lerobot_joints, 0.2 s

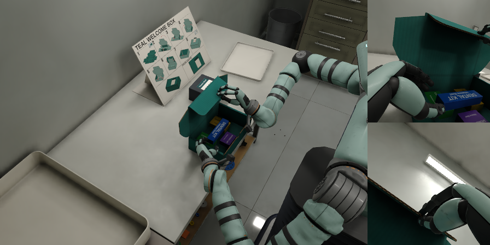R joints 78 41 -94 111 -17 -110 153, 547 -23 1049, 96 25 -13, 13 -1 99, 0, tips 13 33 104, 19 44 105, 4 48 105. L joints 20 44 -21 114 72 -33 55, 495 116 927, 10 -88 -46, -98 -1 -20, 35, tips 12 -16 104, 17 -63 105, 3 -63 105. Torso joints 231. Base. Camera 151 791 1860, 39 -56 -73, -82 -57 0
{"right_j1.pos": 78.4, "right_j2.pos": 40.6, "right_j3.pos": -93.8, "right_j4.pos": 110.9, "right_j5.pos": -17.0, "right_j6.pos": -110.5, "right_j7.pos": 152.6, "right_grip.pos": 0, "right_thumb_x.pos": 12.7, "right_thumb_y.pos": 33.2, "right_thumb_z.pos": 103.8, "right_index_x.pos": 19.1, "right_index_y.pos": 43.6, "right_index_z.pos": 105.2, "right_middle_x.pos": 3.7, "right_middle_y.pos": 48.2, "right_middle_z.pos": 104.8, "left_j1.pos": 20.1, "left_j2.pos": 44.1, "left_j3.pos": -20.8, "left_j4.pos": 114.1, "left_j5.pos": 72.1, "left_j6.pos": -33.2, "left_j7.pos": 54.9, "left_grip.pos": 43, "left_thumb_x.pos": 12.4, "left_thumb_y.pos": -15.7, "left_thumb_z.pos": 104.5, "left_index_x.pos": 17.4, "left_index_y.pos": -62.9, "left_index_z.pos": 105.2, "left_middle_x.pos": 3.1, "left_middle_y.pos": -63.0, "left_middle_z.pos": 105.0, "t1.pos": 230.6, "forward.pos": 0.0, "left.pos": 0.0, "turn_left.pos": 0.0}

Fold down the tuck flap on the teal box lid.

{"right_j1.pos": 78.1, "right_j2.pos": 40.1, "right_j3.pos": -94.6, "right_j4.pos": 109.4, "right_j5.pos": -17.7, "right_j6.pos": -109.5, "right_j7.pos": 153.4, "right_grip.pos": 0, "right_thumb_x.pos": 16.1, "right_thumb_y.pos": 56.3, "right_thumb_z.pos": 92.6, "right_index_x.pos": 15.9, "right_index_y.pos": 28.0, "right_index_z.pos": 97.4, "right_middle_x.pos": 4.0, "right_middle_y.pos": 37.2, "right_middle_z.pos": 100.7, "left_j1.pos": 20.0, "left_j2.pos": 44.2, "left_j3.pos": -21.3, "left_j4.pos": 113.4, "left_j5.pos": 72.9, "left_j6.pos": -32.1, "left_j7.pos": 52.9, "left_grip.pos": 52, "left_thumb_x.pos": -1.4, "left_thumb_y.pos": -9.0, "left_thumb_z.pos": 102.7, "left_index_x.pos": 17.3, "left_index_y.pos": -63.4, "left_index_z.pos": 105.9, "left_middle_x.pos": 3.6, "left_middle_y.pos": -63.0, "left_middle_z.pos": 104.9, "t1.pos": 229.8, "forward.pos": 0.0, "left.pos": 0.0, "turn_left.pos": 0.0}
